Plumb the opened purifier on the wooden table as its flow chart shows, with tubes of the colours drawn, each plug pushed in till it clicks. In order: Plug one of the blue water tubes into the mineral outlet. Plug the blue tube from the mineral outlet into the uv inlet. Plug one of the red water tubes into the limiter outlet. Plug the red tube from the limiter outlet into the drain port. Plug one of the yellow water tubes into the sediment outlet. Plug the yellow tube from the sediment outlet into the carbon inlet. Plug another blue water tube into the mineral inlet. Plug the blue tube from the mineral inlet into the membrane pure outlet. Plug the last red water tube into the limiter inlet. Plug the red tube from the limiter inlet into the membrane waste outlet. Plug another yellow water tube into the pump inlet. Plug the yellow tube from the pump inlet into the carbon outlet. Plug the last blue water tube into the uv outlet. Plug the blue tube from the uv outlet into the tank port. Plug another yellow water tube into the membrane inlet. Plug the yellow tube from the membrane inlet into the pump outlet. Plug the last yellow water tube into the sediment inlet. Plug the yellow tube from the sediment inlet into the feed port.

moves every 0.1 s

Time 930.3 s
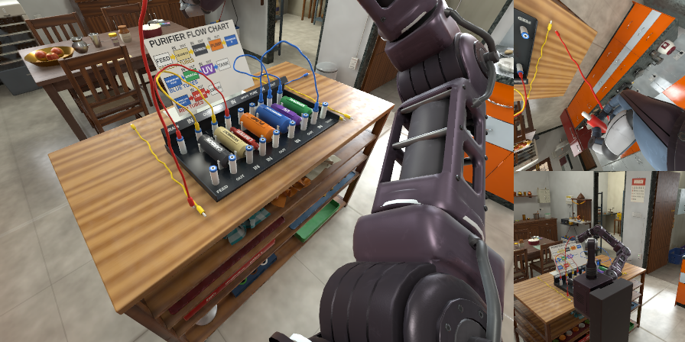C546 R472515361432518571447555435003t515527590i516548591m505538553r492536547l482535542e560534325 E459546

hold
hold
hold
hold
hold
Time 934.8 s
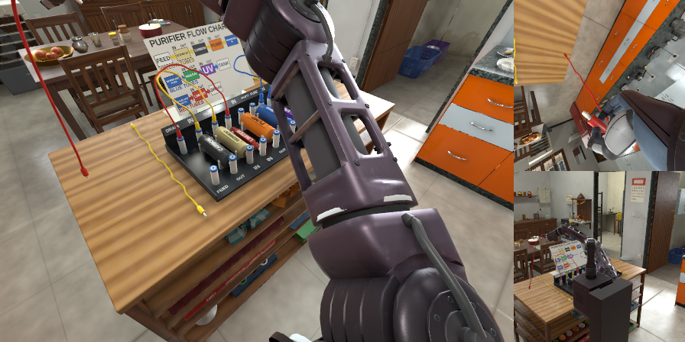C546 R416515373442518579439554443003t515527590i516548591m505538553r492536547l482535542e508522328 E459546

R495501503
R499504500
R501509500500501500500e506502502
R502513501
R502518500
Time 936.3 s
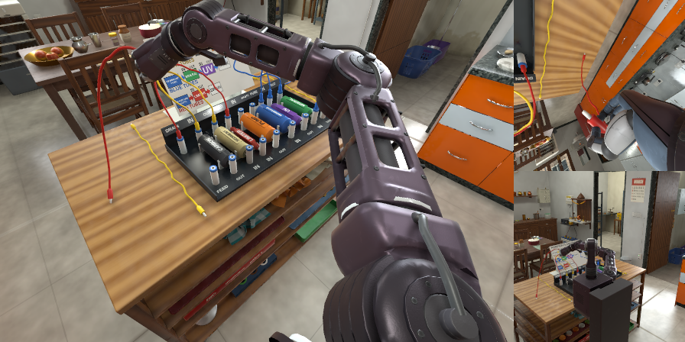C546 R441552386443517580438554444003t516527590i516548591m505538553r492536547l482535542e535541335 E459546

R543525519
R542523519
R540522518499500500500
R536519517498500501500
R530516514497500502500
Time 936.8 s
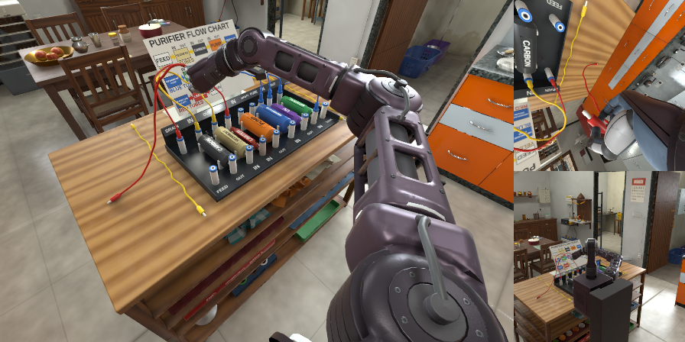C546 R461563396442518580437552442003t516527590i516548591m505538553r492536547l482535542e549550332 E459546

R522512511497500502500
R516509508497500502500e508504497
R509505504498500502500e505501498
R506503501499500501500
hold
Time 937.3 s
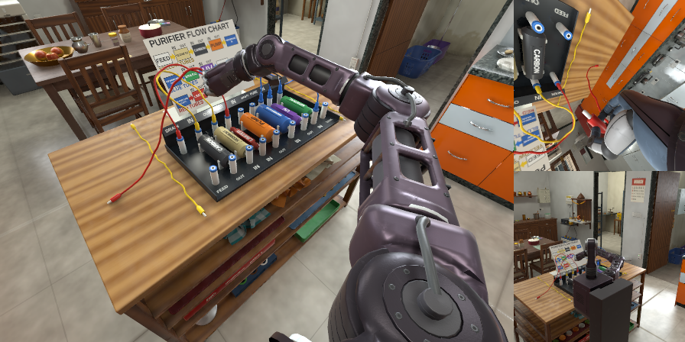C546 R468568399441520579436548440003t516527590i516548591m505538553r492536547l482535542e552552331 E459546

hold
R499499499
hold
hold
hold
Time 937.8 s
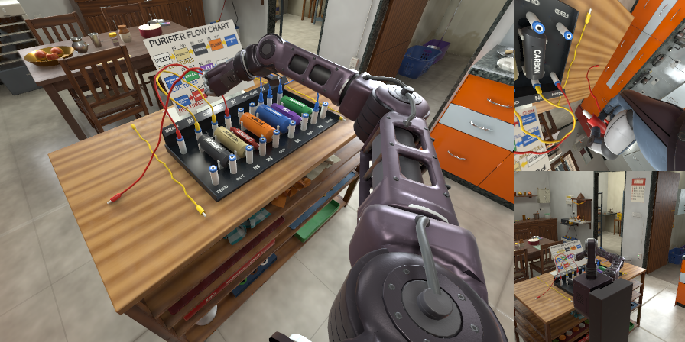C546 R468568400442520579436548440003t516527590i516548591m505538553r492536547l482535542e552552331 E459546

hold
hold
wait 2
Rt501520489
hold
R499499498
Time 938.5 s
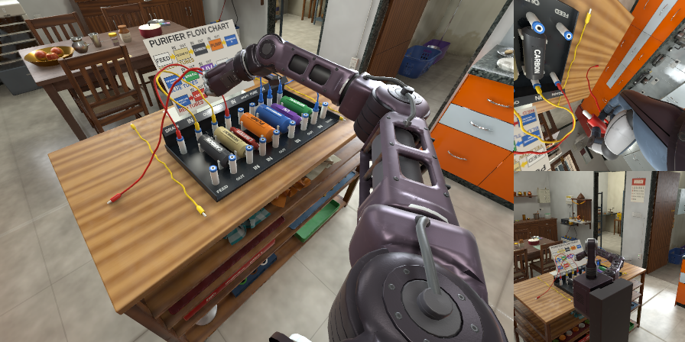C546 R468568400442520579436548440003t515527590i516548591m505538553r492536547l482535542e552552331 E459546

R499499497 B500499500
hold
R499499497 B500498500
R498499496 B500497500
R497499495 B501496500
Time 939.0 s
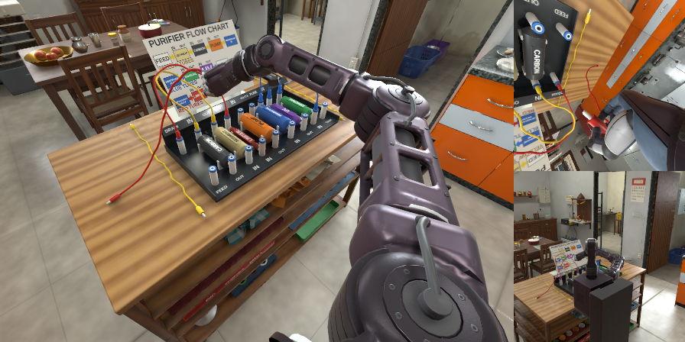C546 R468568399442520579436548440002t515528590i516548591m505538553r492536547l482535542e553552331 E459546

R497500496 B501495500
R496500496 B501495500
R496499495 B500495500
R496498493 B501494500
R495499492 B501493501
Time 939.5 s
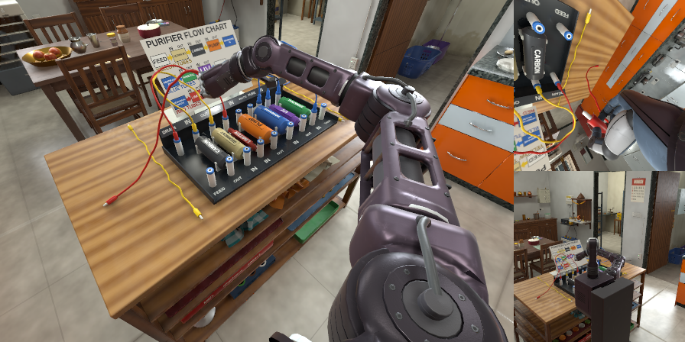C546 R466568397442520579436548440002t515528590i516548591m505538553r492536547l482535542e553552331 E459546

R495500493 B501492501
R494500494 B500492500
R494498492 B501491500
R494498491 B501491500
R494499491 B501490501
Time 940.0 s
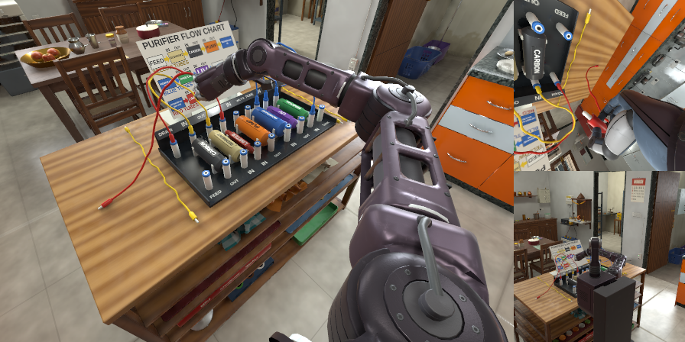C546 R463568394442520579436548440002t514528590i516548591m505538553r492536547l482535542e553552331 E459546

R493500491 B501490501
R492499490 B502489500
R493499491 B502489500
R492499490 B501488500
R492500489 B501487501
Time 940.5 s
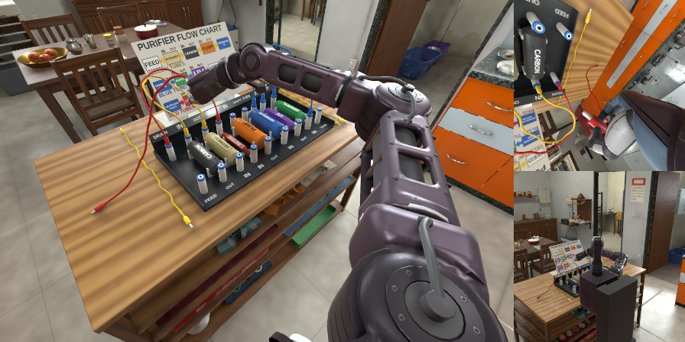C546 R460568390442520579436548440002t514528590i516548591m505538553r492536547l482535542e553552331 E459546

R492499488 B501487501
R492499489 B502487501
R490499489 B502486500
R490499488e498495500 B502485500
R491500488 B501485500
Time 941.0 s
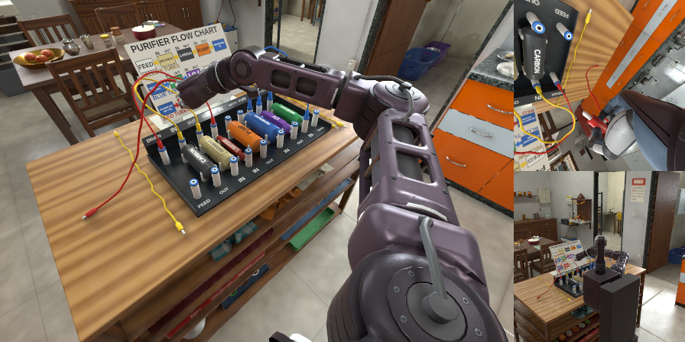C546 R456568385442520579436548440002t514528590i516548591m505538553r492536547l482535542e552550332 E459546

R491499488 B501485501
R490499487 B502485501
R489499487 B502485501
R488500487 B502484500
R489499486 B502483500
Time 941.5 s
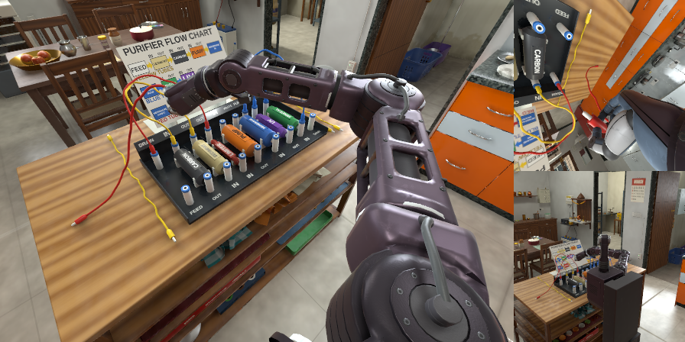C546 R450568379442520579436548440002t514528590i516548591m505538553r492536547l482535542e550550332 E459546

R490499486 B502483501
R490499486 B502483501
R489499486500501500500 B502483501
R488499485e495495501 B502483500
R488500487 B502483500
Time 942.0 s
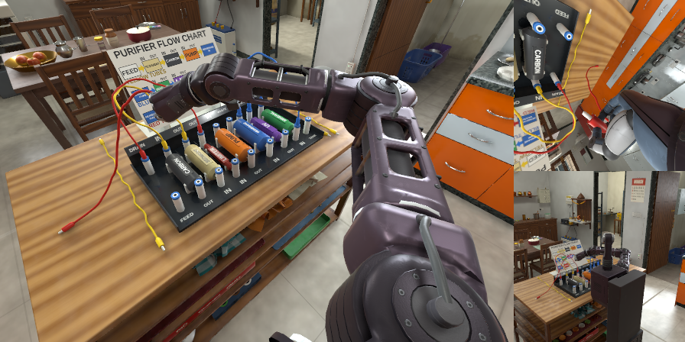C546 R444568372442520579435548441002t514528590i516548591m505538553r492536547l482535542e547549333 E459546

R488499486 B502482501
R488499485 B502482501
R489500486 B502482501
R488499485 B502482500
R488499485 B502482501
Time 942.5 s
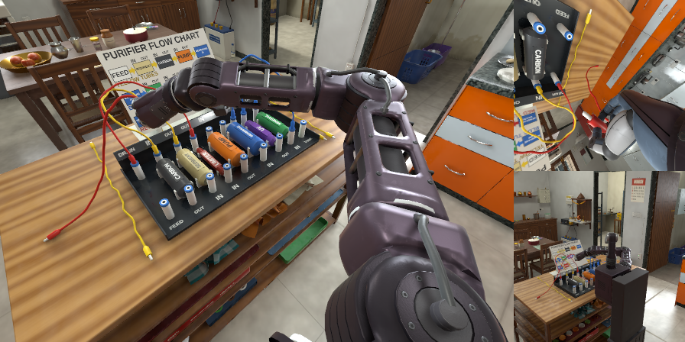C546 R438567366442520579435548441002t514528590i516548591m505538553r492536547l482535542e542548334 E459546

R489500486 B502482501
R488499485t504520489i504481486 B502482501
R488499485 B502482500
R488500485 B502482500
R488500485 B502481501
